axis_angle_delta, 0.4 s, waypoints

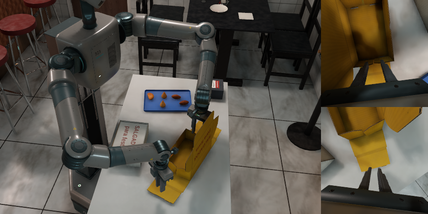R 609 -273 80, 0 0 -100, 90 -43 -1, 23. L 607 121 84, -1 0 -100, -100 2 1, 46. Base. Camera 1052 -1014 1371, -38 63 -67, 85 52 0

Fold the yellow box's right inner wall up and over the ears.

right position: 0.0 -3.4 -6.3; rotation: -0.01 0.00 1.00 20.1; gripper: 2.4
left position: -0.1 0.1 -1.2; rotation: 0.10 -0.93 0.35 0.2; gripper: 4.7
base: 0.0 0.0 0.0
